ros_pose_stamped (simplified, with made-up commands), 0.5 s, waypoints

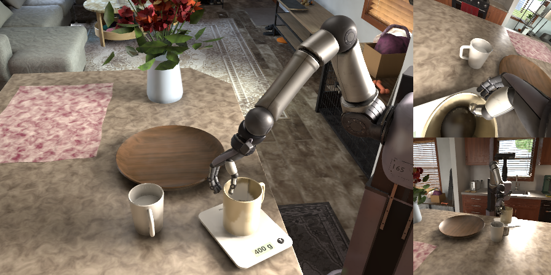R 487 -348 121, 31 31 -90, 26 -94 -23, 27, tips 13 19 104, 18 59 105, 4 59 105, -10 59 102. Camera 1137 114 789, -66 -53 -54, -63 78 1
pose: {position: {x: 0.4873, y: -0.3483, z: 0.1209}, orientation: {x: -0.969, y: -0.110, z: -0.174, w: 0.139}}
gripper: {position: 0.0268}
thumb: {thumb_x: 0.0126, thumb_y: 0.0194, thumb_z: 0.1039}
index: {index_x: 0.0180, index_y: 0.0588, index_z: 0.1051}
middle: {middle_x: 0.0037, middle_y: 0.0588, middle_z: 0.1049}
ring: {ring_x: -0.0102, ring_y: 0.0588, ring_z: 0.1023}

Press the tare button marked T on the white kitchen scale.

pose: {position: {x: 0.4933, y: -0.3205, z: 0.1882}, orientation: {x: -0.982, y: -0.091, z: -0.144, w: 0.084}}
gripper: {position: 0.0267}
thumb: {thumb_x: 0.0125, thumb_y: 0.0195, thumb_z: 0.1039}
middle: {middle_x: 0.0037, middle_y: 0.0589, middle_z: 0.1048}
ring: {ring_x: -0.0102, ring_y: 0.0585, ring_z: 0.1022}
